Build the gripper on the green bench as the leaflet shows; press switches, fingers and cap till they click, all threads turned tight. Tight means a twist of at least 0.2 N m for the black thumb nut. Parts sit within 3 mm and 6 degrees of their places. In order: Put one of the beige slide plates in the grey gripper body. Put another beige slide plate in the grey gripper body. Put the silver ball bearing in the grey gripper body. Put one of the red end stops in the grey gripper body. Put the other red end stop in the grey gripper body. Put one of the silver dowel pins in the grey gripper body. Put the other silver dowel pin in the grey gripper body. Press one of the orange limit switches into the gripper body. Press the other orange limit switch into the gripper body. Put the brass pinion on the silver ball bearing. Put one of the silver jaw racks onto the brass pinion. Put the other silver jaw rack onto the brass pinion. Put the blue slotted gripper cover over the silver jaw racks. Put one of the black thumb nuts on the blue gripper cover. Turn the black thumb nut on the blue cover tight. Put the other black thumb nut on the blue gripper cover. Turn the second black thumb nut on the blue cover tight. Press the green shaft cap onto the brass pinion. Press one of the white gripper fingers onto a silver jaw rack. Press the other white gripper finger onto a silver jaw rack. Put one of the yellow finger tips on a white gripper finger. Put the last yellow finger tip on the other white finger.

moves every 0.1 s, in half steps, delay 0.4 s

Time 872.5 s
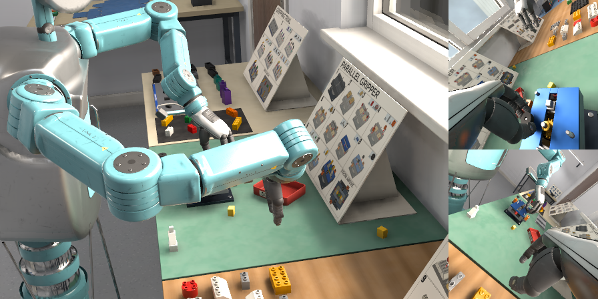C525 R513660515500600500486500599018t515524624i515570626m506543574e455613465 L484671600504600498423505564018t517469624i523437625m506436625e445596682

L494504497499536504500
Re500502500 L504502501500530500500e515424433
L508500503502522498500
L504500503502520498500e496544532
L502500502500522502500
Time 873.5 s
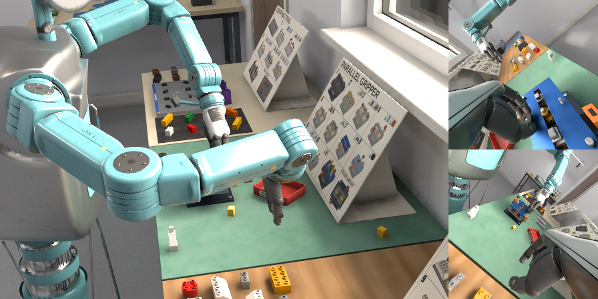C525 R513660515500600500486500599018t515524624i515570626m506543574e455613465 L484671600502600496469505595018t516470624i523438625m506437625e446589679

L504500503500520502500
L504500501500520502500e500536502
L504500501500532500500
L504502501500568500500
L504502501500598500500
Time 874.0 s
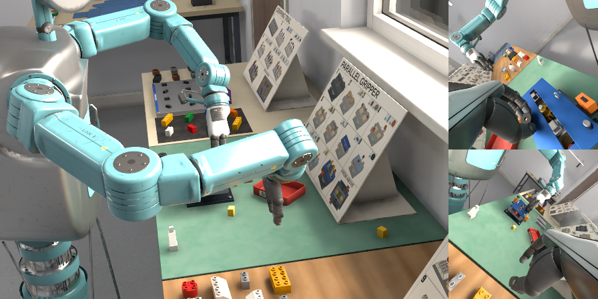C525 R513660515500600500486500599018t515524624i515570626m506543574e455613465 L484671600501600495488505599017t516470624i524438625m506436625e446599681

L504500499500610502500
L504500499500612502500
L504500497502614500500e545504377
L503500496502608500500e534490377
L503500496502594500500
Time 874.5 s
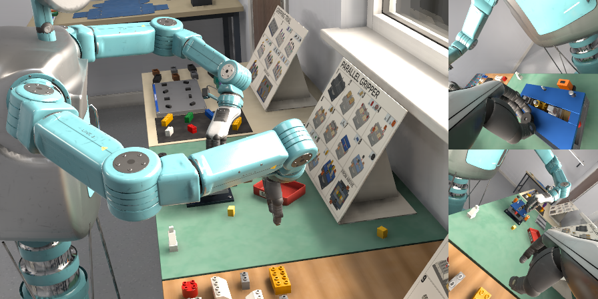C525 R513660515500600500486500599018t515524624i515570626m506543574e455613465 L484671600498600496551505586017t516469624i524438625m506436625e452610670

L503500496502572500500
L501500496502538500500
hold
L500500498
hold
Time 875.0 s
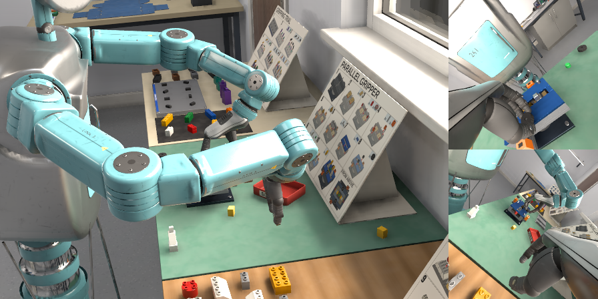C525 R513660515500600500486500599018t515524624i515570626m506543574e455613465 L484671600495600499599505514017t516469624i524438625m506436625e459610643

Lt498490497i499505498m500506498
Lt500498500i500501500m500501500
Lt500501500i500499500m500499500
Lt500501500i500499500m500499500
Lt500502500i500498500m500498500
Lt500502500i500498500m500498500
Lt499504500i499497500m500496500
Lt500503500i499497500m500498500
